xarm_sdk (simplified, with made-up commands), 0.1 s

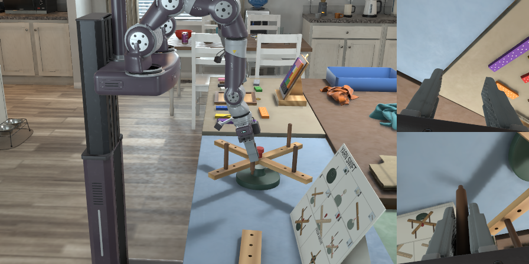R 428 -228 186, 32 -4 -95, 11 99 -1, 19. L 387 378 309, 27 16 -95, -50 87 1, 54. Base. Camera 331 -1704 808, -6 94 -34, 100 6 0
right.set_servo_cartesian([427.7, -227.9, 186.2, -179.3, 18.5, 174.1])
right.set_gripper_position(175)
left.set_servo_cartesian([387.3, 378.1, 308.8, 179.7, 18.3, -150.3])
left.set_gripper_position(491)
base.move(0.0, 0.0, 0.0)

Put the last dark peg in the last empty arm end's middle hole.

right.set_servo_cartesian([419.7, -171.9, 194.5, -180.0, 18.5, 182.9])
right.set_gripper_position(164)
left.set_servo_cartesian([387.5, 378.0, 308.8, 179.7, 18.2, -150.3])
base.move(-0.1, -0.2, 0.0)
